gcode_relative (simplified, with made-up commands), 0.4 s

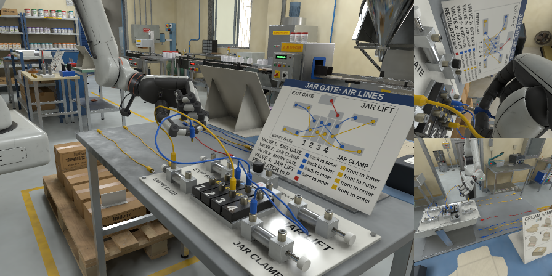R 492 -230 161, -13 -83 -54, 96 -25 15, 0, tips 25 52 154, 26 78 156, 9 64 89, -14 61 79, -31 59 72. Base. Camera -2 -849 390, 63 72 -29, 76 -65 2

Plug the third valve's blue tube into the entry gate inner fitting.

G91 G1 X-17.4 Y-10.5 Z-27.8 A-3.4 B7.9 C-3.3 S0.0
M100 (thumb) 0.3 0.5 -0.3
M100 (middle) 0.0 0.4 -1.2
